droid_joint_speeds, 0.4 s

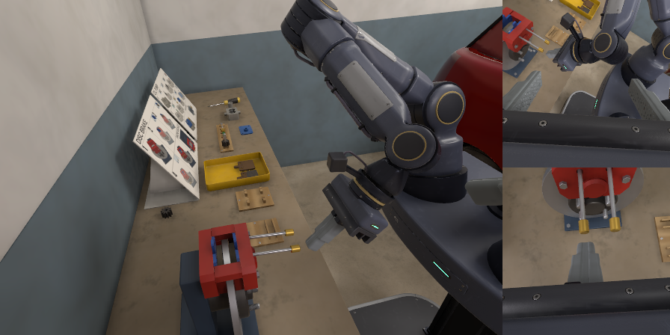R joints -3 53 53 126 75 -78 120, 412 2 998, 65 -3 -76, -4 -100 1, 0. L joints -26 -18 -25 109 23 81 113, 300 165 1259, 10 -77 -63, -92 -31 24, 110. Torso joints 572. Base. Camera 566 319 1400, -13 -82 -56, -98 20 -7

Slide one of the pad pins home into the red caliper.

[0.02, 0.01, -0.02, -0.04, -0.02, 0.03, -0.04, 1.00, 0.00, 0.00, 0.00, 0.00, 0.00, 0.00, 0.00, 0.00, 0.000, 0.000, 0.000, 0.000]
